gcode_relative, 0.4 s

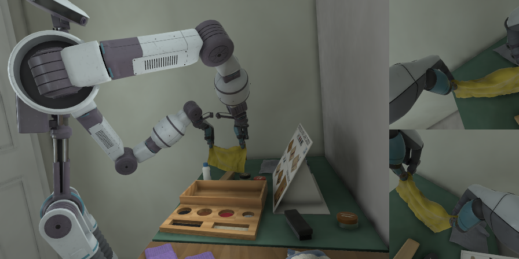R 792 124 154, 3 -1 -100, 70 71 1, 0, tips 22 47 151, 25 67 152, 9 56 78. L 672 281 152, 4 -3 -100, -69 -73 -1, 0, tips 22 -63 151, 23 -84 154, 9 -56 79. Base. Camera 72 -1059 475, 36 92 -15, 92 -38 -13

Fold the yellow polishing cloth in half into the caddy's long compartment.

T1 G91 G1 X20.2 Y23.7 Z-29.7 A0.2 B-0.1 C3.1 S0.0
T2 G91 G1 X2.9 Y1.6 Z-9.8 A-0.4 B-0.1 C1.7 S0.2
